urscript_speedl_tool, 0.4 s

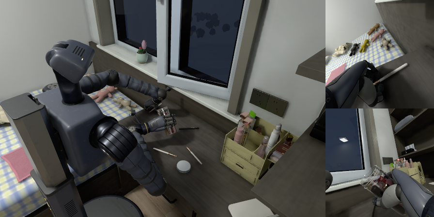R 36 752 974, 65 34 68, 69 -64 -33, 36, tips 14 21 125, 20 81 127, 4 63 125, -12 74 121, -28 82 109. L -70 885 1230, 7 99 9, 78 0 -62, 10, tips 18 -29 106, 18 -65 107, 6 -43 74, -10 -40 66, -22 -39 59. Base. Camera 880, 0 57 82, 100 0 0

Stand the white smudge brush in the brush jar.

speedl(in_tool([0.000, 0.000, 0.000, 0.00, 0.00, 0.00]), a=5) # right
rq_move(201) # right
set_thumb([0.000, 0.000, 0.000]) # right
set_index([0.000, 0.000, 0.000]) # right
set_middle([0.000, 0.000, 0.000]) # right
set_ring([-0.001, 0.017, 0.003]) # right
set_little([0.000, 0.000, 0.000]) # right
speedl(in_tool([0.001, -0.001, 0.000, 0.00, 0.00, 0.00]), a=5) # left
rq_move(246) # left
set_thumb([0.000, -0.010, 0.000]) # left
set_index([0.000, 0.011, 0.001]) # left
set_middle([0.000, 0.000, 0.000]) # left
set_ring([0.000, 0.000, 0.000]) # left
set_little([0.000, 0.000, 0.000]) # left
set_base([0.000, 0.000, 0.000])
